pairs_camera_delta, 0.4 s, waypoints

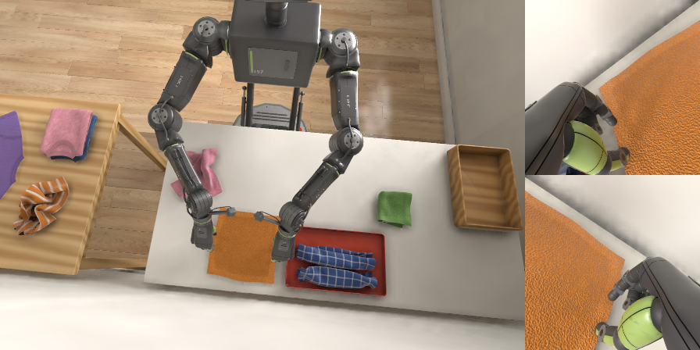R -182 240 1069, 8 30 95, -14 95 -28, 19, tips 15 23 124, 15 70 126, 6 44 74, -10 41 65, -22 39 59. L 46 276 1058, -8 29 95, 15 -94 30, 18, tips 15 -23 125, 15 -70 126, 6 -43 74, -10 -40 66, -21 -39 59. Base. Camera 1125, 0 -29 -96

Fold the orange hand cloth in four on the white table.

R: position x=+0 y=+4 z=+13 rotation rx=+0.1 ry=+1.0 rz=+1.3 grip=+1 thumb thumb_x=+0 thumb_y=+0 thumb_z=+0 index index_x=+0 index_y=+0 index_z=+0 middle middle_x=+0 middle_y=+0 middle_z=+0 ring ring_x=+0 ring_y=+0 ring_z=-1 little little_x=+0 little_y=+0 little_z=+0 | L: position x=+0 y=+3 z=+11 rotation rx=+0.0 ry=+0.2 rz=+0.7 grip=+1 thumb thumb_x=+0 thumb_y=+0 thumb_z=+0 index index_x=+0 index_y=+0 index_z=+0 middle middle_x=+0 middle_y=+0 middle_z=+0 ring ring_x=+0 ring_y=+0 ring_z=+0 little little_x=+1 little_y=+0 little_z=-1 | base forward=+0 left=+0 turn_left=+0.0
